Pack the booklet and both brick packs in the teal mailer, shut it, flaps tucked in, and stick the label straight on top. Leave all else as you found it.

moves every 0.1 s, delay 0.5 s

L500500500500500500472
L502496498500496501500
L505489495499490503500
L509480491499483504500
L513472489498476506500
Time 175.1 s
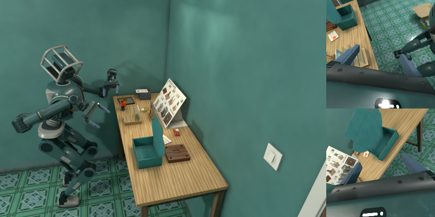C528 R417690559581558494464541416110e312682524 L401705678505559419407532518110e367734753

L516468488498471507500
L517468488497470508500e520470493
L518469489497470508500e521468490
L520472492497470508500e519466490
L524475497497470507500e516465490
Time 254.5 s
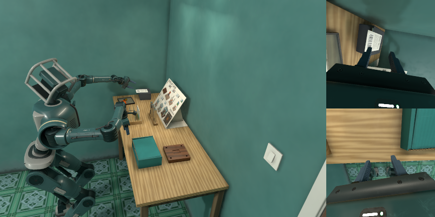C528 R445736595516599508543500410055e434685517 L442723771578546543546412510048e337689706

L500507499
L501515499
L503520500
L505519502501501500500
L508515504
L511511506
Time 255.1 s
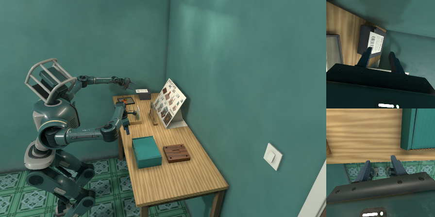C528 R445736595516598508543500410055e434685517 L443725772578545543546412510048e338690706

L513507506
L511506505
L506504503
hold
hold
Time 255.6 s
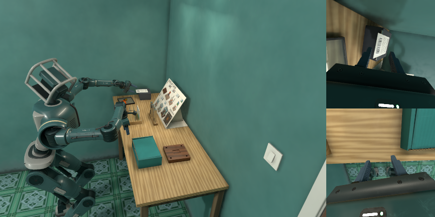C528 R445736595516598508543500410055e434685517 L445733773578545543546412509048e344695705

hold
hold
R500500500500500500473 L500500500500500500460
L500500500500500500460
L500500500500500500460
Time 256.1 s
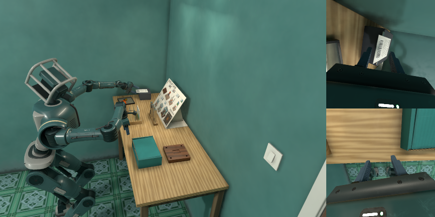C528 R445736595516598508543500410055e434685517 L449736774578545543546412509048e349698703

L500500500500500500464
hold
hold
hold
hold
R501500499 L498502500
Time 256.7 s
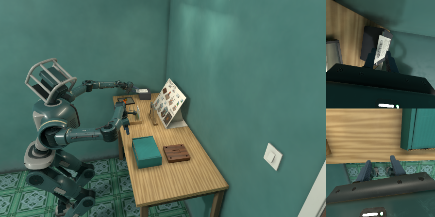C528 R445736595516598508543500410043e434685517 L449736775578545543546412509018e349698703

R504497491501501498500 L495497499
R508493480502502496500 L491492499
R514488464502504493500 L488487498500499500500
R520487453503505491500 L488485497
R524487446503505490500 L488482498499500500500
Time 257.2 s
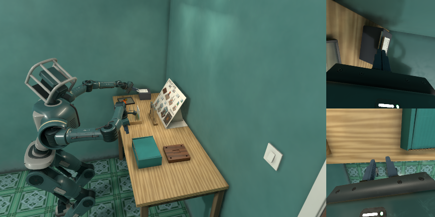C528 R445736595516598508543500410028e434685516 L449735775579545543545411509000e349698703

R526486444503504490500 L489476498
R526487444503504490500 L491471496
R526488444503504491500 L494466492500501500500
R525488446502505492500e473502458 L499466477499505499500
R523488450502504492500 L505470460499508499500
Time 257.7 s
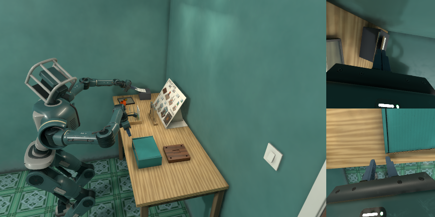C528 R454730577529595511537500407028e430684496 L443729774578545543546412510000e341692705

R518490460502503493500 L509476448499511499500e482491501
R512493472501502495500 L512479441499513498500e484492500
R507497486 L513481439498513498500e489496500
L513483439498513498500e493498500
L515484438499513498500
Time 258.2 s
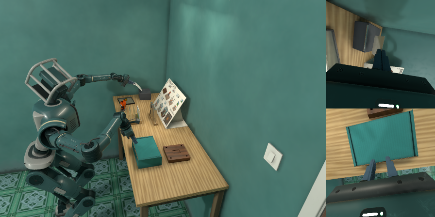C528 R468724549544589514530500405028e418685472 L442712764581545538545411508000e331686706

L515485437499513498500
L516487436499513498500
L517488437499514498500
L517491437499514498500e514491497
L517493437498514498500e517489496
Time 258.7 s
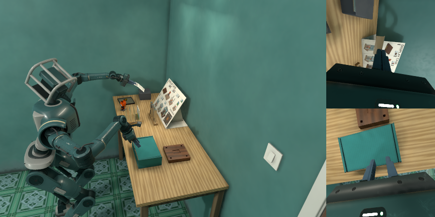C528 R471722542548586514529500404028e414686467 L449702734589542518543410500000e327684706

L517495437498514498500
L518497437499515498500
L518500437499515498500
L518502437499515498500
L516506437498515498500
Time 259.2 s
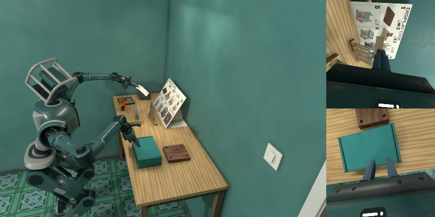C528 R471722542548587514529500404028e414687467 L458697701592540496539408491000e332680705

L516508437498516497500
L515510438499515497500
L513512438499515498500
L511513438499514498500
L510514439498514498500
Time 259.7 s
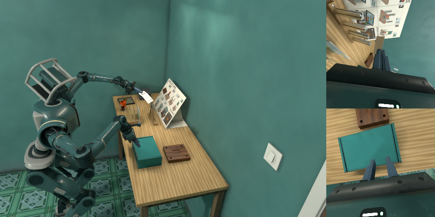C528 R471722542548586514529499404028e414686467 L468698668589536471533407484000e346678702

L508514439498513498500
L507516439499513498500
L505515438499513498500
L503515438499512498500
L501514438499511498500
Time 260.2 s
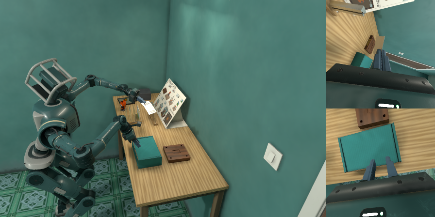C528 R471722542548586514529499404028e414686467 L476704636579532448524405479000e363685696

L500514438499510498500
L498513438499510499500
L497512438499510499500
L496511439499509498500
L496511443499508498500
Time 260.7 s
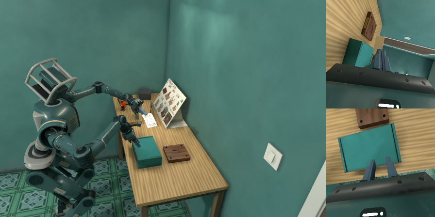C528 R471722542548586514529499404028e414686467 L479712604566528431516404476000e380694685

L496508456499506499500
L497505470500504500500
L499502486
L500501495
L500500500
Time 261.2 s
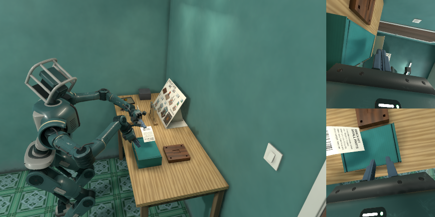C528 R471722542548587514529499404028e414686467 L478718572554525420509403475000e393702667

hold
hold
hold
R499499500
R499499499
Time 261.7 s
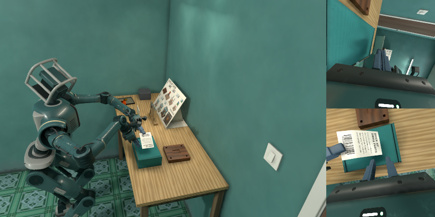C528 R471722542548586514529500404028e414686467 L478719564551525418508403475000e395703662

hold
hold
hold
R501499502 L500506500
R502497503501501500500 L500512499
R502497504 L500516499500501499500
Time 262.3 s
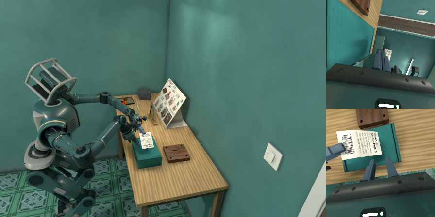C528 R471722542548586514529500404028e414686467 L478719564551525418508403475000e395703662

R503498504 L500516499
R509504505 L500515501502500500500
R516511504 L500515502505500502500
R520516504 L499515503507500502500
R521516504 L499515503508500502500
R520519504 L499515503508500502500
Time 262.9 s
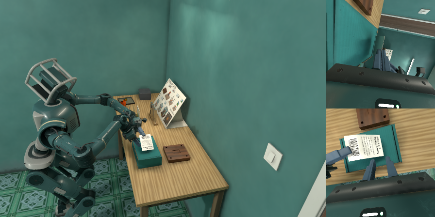C528 R472721543548586514528500404028e415686468 L478725564551525418507403475000e395708661

R519521504 L499514503508500502500
R515523504 L499509502506500502500
R511520503500500500500
R505515501
R502510500 L500500500
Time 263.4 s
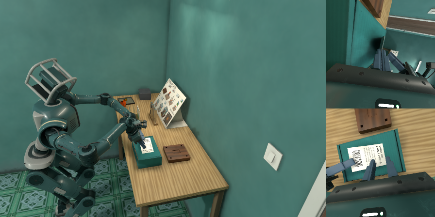C528 R482728546548587514528501404028e419689473 L477732565550536421510407464000e396704661

R500507500
R500509500
hold
R500509500499500501500
hold
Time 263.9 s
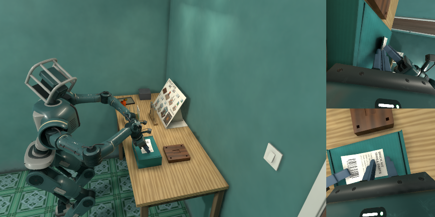C528 R486737547548587515528501404028e421692475 L477735566549541423512409459000e396701660

hold
L500500501499500501512
hold
L500500501500501502500
L500500501
L500501505
